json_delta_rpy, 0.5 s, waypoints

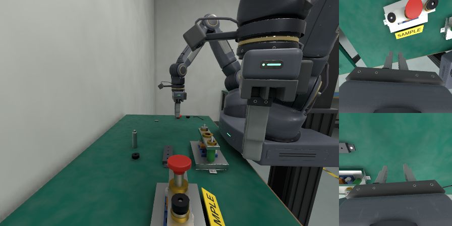R 388 -135 110, 0 0 -100, 9 -100 0, 44. L 302 486 217, 0 0 -100, -35 -94 0, 15. Base. Camera 413 696 314, 2 -97 -23, -100 -2 1

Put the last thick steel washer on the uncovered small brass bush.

{"right": {"position": {"x": 96.9, "y": -160.0, "z": -38.2}, "rotation": {"roll": -0.2, "pitch": -0.2, "yaw": -0.1}}, "left": {"position": {"x": 0.0, "y": -0.3, "z": 0.1}, "rotation": {"roll": 0.1, "pitch": 0.0, "yaw": 0.0}}, "base": {"forward": 0.0, "left": 0.2, "turn_left": 0.0}}
